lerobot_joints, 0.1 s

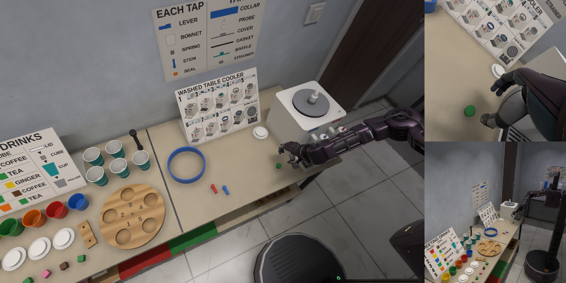R joints 73 15 -117 88 30 -61 104, 516 4 113, 0 0 -100, 100 -1 0, 42, tips 12 12 104, 20 67 105, 5 67 105, -9 34 55, -18 33 50. Torso joints 782. Base. Camera 232 517 988, 47 -24 -85, -42 -91 2
{"j1.pos": 73.3, "j2.pos": 15.5, "j3.pos": -116.8, "j4.pos": 87.9, "j5.pos": 29.9, "j6.pos": -61.3, "j7.pos": 103.7, "grip.pos": 52, "thumb_x.pos": 12.3, "thumb_y.pos": 12.0, "thumb_z.pos": 104.2, "index_x.pos": 19.9, "index_y.pos": 66.8, "index_z.pos": 105.3, "middle_x.pos": 5.0, "middle_y.pos": 66.5, "middle_z.pos": 104.9, "ring_x.pos": -8.6, "ring_y.pos": 33.5, "ring_z.pos": 55.1, "little_x.pos": -17.9, "little_y.pos": 32.8, "little_z.pos": 49.7, "t1.pos": 781.6, "forward.pos": 0.0, "left.pos": 0.0, "turn_left.pos": 0.0}

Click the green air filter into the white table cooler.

{"j1.pos": 68.5, "j2.pos": 14.1, "j3.pos": -117.0, "j4.pos": 82.2, "j5.pos": 26.0, "j6.pos": -58.3, "j7.pos": 104.3, "grip.pos": 52, "thumb_x.pos": 12.5, "thumb_y.pos": 12.0, "thumb_z.pos": 104.2, "index_x.pos": 19.9, "index_y.pos": 66.8, "index_z.pos": 105.3, "middle_x.pos": 5.0, "middle_y.pos": 66.1, "middle_z.pos": 104.9, "ring_x.pos": -8.7, "ring_y.pos": 33.6, "ring_z.pos": 54.9, "little_x.pos": -17.7, "little_y.pos": 32.8, "little_z.pos": 49.8, "t1.pos": 781.7, "forward.pos": 0.1, "left.pos": 0.1, "turn_left.pos": 0.0}
